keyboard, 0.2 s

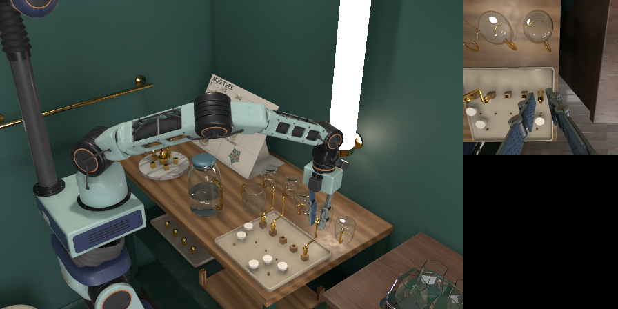R 239 959 1242, -3 100 -3, 78 1 -63, 24. Base. Camera 1894, -1 51 86, 100 2 0

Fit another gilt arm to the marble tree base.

> x24
